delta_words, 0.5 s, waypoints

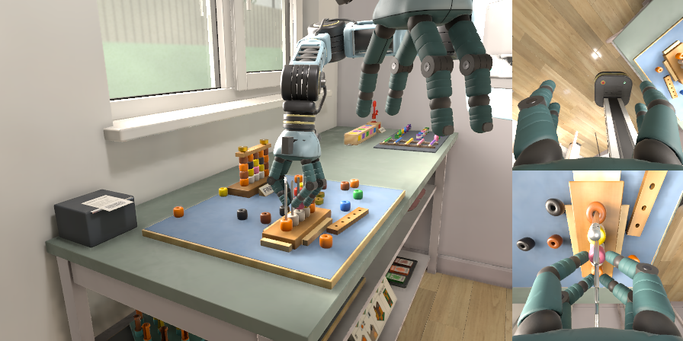R 66 252 713, -7 99 -12, 85 0 -53, 19, tips 19 -18 131, 19 17 131, -19 10 128, -19 -9 128. L 153 48 387, 0 100 0, -23 0 97, 112, tips 19 66 131, 19 -66 131, -19 -66 131, -19 66 131. Base. Camera 337, -1 26 97, 100 4 0

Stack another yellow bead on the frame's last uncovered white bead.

R down 5 tipaway 0 open 15t500493500i500509500m500513502r500485502 L right 0 B500500500
